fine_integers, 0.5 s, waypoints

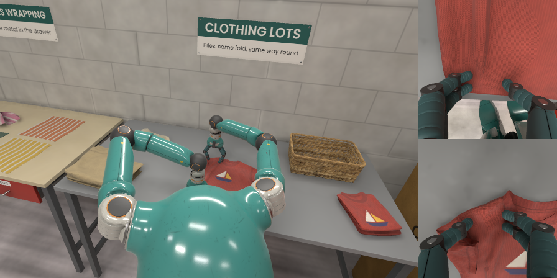R 640 -202 18, -1 -1 -100, -44 -90 1, 48, tips 0 -33 146, 12 32 146, -12 32 146. L 319 -43 18, 0 0 -100, -44 -90 0, 49, tips 0 33 145, 12 -32 147, -12 -33 146. Base. Camera -431 109 828, 83 -21 -52, -22 -97 4
63989,-20190,1754,30544,-7025,-60,4794,0,-3296,14561,1151,3199,14627,-1152,3217,14640,31907,-4282,1838,-30588,7050,11,4874,0,3343,14549,1151,-3226,14666,-1152,-3255,14638,0,0,0

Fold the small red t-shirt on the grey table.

63986,-20193,1464,30551,-7027,-90,3849,0,-2820,14554,1152,2698,14648,-1152,2712,14638,31905,-4282,1538,-30588,7055,24,3912,0,2837,14545,1152,-2745,14645,-1151,-2765,14625,-21,-1,-1
